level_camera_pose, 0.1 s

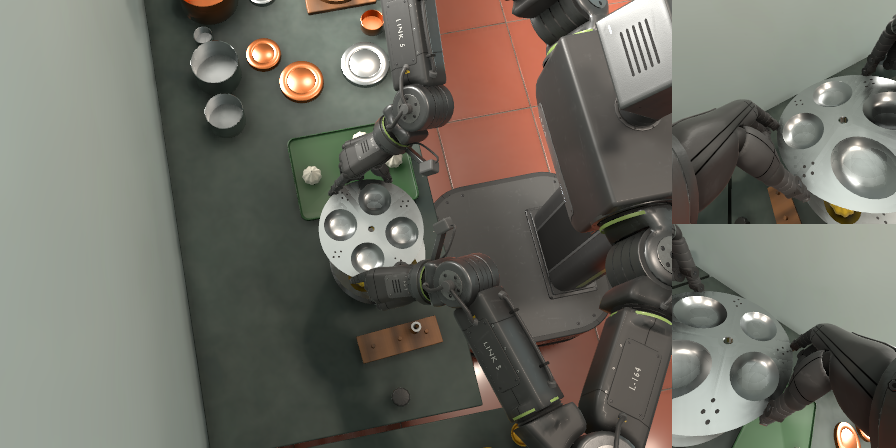R 41 1198 405, 4 98 -20, -98 0 -20, 56, tips 7 -6 104, 10 89 104, 6 37 58, -8 34 52, -18 33 47. L 70 1198 260, -7 95 30, 98 0 21, 54, tips 9 7 104, 10 -83 105, 6 -37 57, -8 -35 51, -18 -33 47. Base. Camera 1402, 0 96 27, 100 0 0
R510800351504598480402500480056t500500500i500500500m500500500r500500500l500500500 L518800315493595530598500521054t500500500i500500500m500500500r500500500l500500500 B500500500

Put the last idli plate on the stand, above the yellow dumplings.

R515803349504598480402500480041t505507502i502495502m500500501l500500501 L522803313494595530598500520039t504494502i503502501
